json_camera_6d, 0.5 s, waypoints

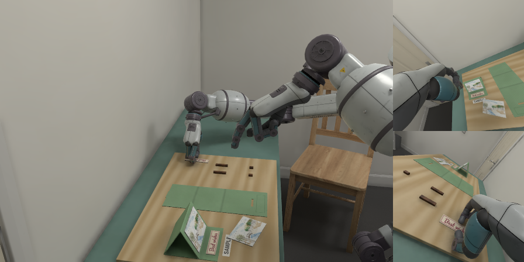R -10 125 1487, 1 93 37, -24 36 -90, 9, tips 24 36 133, 26 77 135, 9 54 83. L 176 37 879, 1 92 40, 100 -4 6, 0, tips 44 -96 117, 40 -136 150, 7 -50 80. Camera 719, -1 -92 -40
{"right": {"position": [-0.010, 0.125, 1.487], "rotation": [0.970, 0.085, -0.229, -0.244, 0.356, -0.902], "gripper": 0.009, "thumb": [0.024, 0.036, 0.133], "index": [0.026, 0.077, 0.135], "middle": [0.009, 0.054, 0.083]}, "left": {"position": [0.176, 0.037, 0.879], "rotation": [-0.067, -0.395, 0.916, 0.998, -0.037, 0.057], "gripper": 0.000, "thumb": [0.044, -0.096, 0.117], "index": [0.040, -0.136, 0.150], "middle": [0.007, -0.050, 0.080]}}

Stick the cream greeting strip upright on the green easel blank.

{"right": {"position": [-0.002, 0.094, 1.464], "rotation": [0.924, 0.138, -0.356, -0.382, 0.340, -0.859], "gripper": 0.000, "thumb": [0.024, 0.039, 0.132], "index": [0.027, 0.073, 0.134], "middle": [0.009, 0.055, 0.081]}, "left": {"position": [0.173, 0.079, 0.902], "rotation": [0.384, -0.371, 0.846, 0.923, 0.189, -0.336], "gripper": 0.000, "thumb": [0.044, -0.096, 0.117], "index": [0.040, -0.136, 0.150], "middle": [0.007, -0.050, 0.080]}}
